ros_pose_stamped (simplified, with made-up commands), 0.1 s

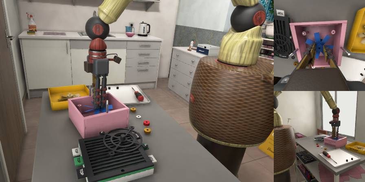R 628 147 97, 0 1 -100, 54 -84 -1, 29. Camera 510 848 434, -4 -93 -37, -100 2 7
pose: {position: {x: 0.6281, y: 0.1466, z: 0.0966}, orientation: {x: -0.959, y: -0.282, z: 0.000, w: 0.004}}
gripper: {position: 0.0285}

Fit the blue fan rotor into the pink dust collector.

pose: {position: {x: 0.6285, y: 0.1463, z: 0.0938}, orientation: {x: -0.959, y: -0.282, z: 0.001, w: 0.003}}
gripper: {position: 0.0251}
